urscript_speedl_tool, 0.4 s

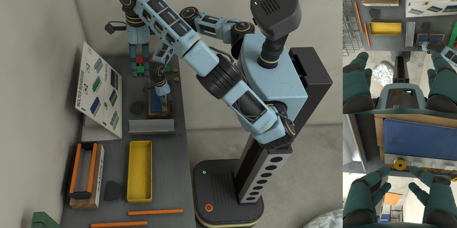R -10 1035 878, 25 97 4, -18 0 98, 36, tips 19 -26 131, 19 26 131, -19 26 131, -19 -26 131. L -90 581 662, 0 100 0, -5 0 100, 112, tips 19 66 131, 19 -66 131, -19 -66 131, -19 66 131. Base. Camera 1125, 1 80 61, 100 -1 0

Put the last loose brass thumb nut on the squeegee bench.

speedl(in_tool([0.013, -0.030, -0.002, 0.53, 0.00, 1.99]), a=5) # right
rq_move(175) # right
set_thumb([0.000, 0.000, 0.000]) # right
set_index([0.000, 0.000, 0.000]) # right
set_middle([0.000, 0.000, 0.000]) # right
set_ring([0.000, 0.000, 0.000]) # right
speedl(in_tool([0.000, 0.000, 0.000, 0.00, 0.00, 0.00]), a=5) # left
rq_move(0) # left
set_thumb([0.000, 0.000, 0.000]) # left
set_index([0.000, 0.000, 0.000]) # left
set_middle([0.000, 0.000, 0.000]) # left
set_ring([0.000, 0.000, 0.000]) # left
set_base([0.000, 0.000, 0.000])
